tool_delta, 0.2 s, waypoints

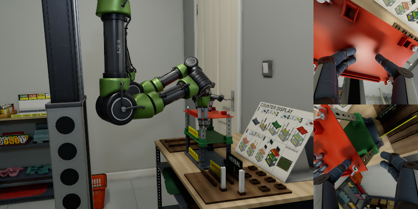R 202 236 1161, 12 90 42, -25 44 -86, 65, tips 0 -42 145, 12 40 146, -12 40 147. L 232 215 1314, 8 99 -13, 51 -16 -85, 42, tips 0 30 145, 12 -29 146, -12 -29 146. Base. Camera 474, 0 14 99, 100 3 0

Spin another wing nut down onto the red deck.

R506514494500499499501t500499500i500500501m500500500 L499498512498500501510t500500500i500490503m500489502 B500500500
